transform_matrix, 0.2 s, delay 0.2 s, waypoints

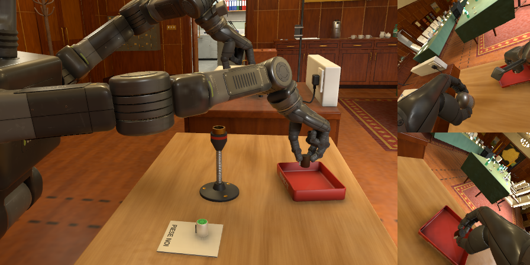R 727 16 885, 0 0 -100, 98 18 0, 14, tips 15 31 124, 25 60 126, 6 60 125, -10 43 56, -22 42 51. L 579 180 1053, 0 0 -100, -93 -36 0, 29, tips 15 -24 124, 24 -68 125, 7 -69 125, -10 -43 56, -22 -42 51. Base. Camera 486 -734 1187, -2 95 -30, 100 1 -3
right matrix: -0.181 0.983 -0.002 0.727 0.983 0.181 0.002 0.016 0.002 -0.002 -1.000 0.885; gripper: 0.014; thumb: 0.015 0.031 0.124; index: 0.025 0.060 0.126; middle: 0.006 0.060 0.125; ring: -0.010 0.043 0.056; little: -0.022 0.042 0.051
left matrix: 0.365 -0.931 -0.001 0.579 -0.931 -0.365 0.001 0.180 -0.002 0.001 -1.000 1.053; gripper: 0.029; thumb: 0.015 -0.024 0.124; index: 0.024 -0.068 0.125; middle: 0.007 -0.069 0.125; ring: -0.010 -0.043 0.056; little: -0.022 -0.042 0.051
base: 0.000 0.000 0.000

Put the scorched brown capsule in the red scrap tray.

right matrix: -0.176 0.984 0.006 0.729 0.984 0.176 -0.002 0.017 -0.003 0.005 -1.000 0.882; gripper: 0.000; thumb: 0.017 0.046 0.120; index: 0.023 0.053 0.123; middle: 0.005 0.055 0.123
left matrix: 0.373 -0.928 0.000 0.579 -0.928 -0.373 0.001 0.179 -0.001 0.000 -1.000 1.053; gripper: 0.014; thumb: 0.018 -0.054 0.113; index: 0.022 -0.052 0.120; middle: 0.006 -0.053 0.120; ring: -0.010 -0.042 0.056; little: -0.021 -0.041 0.052
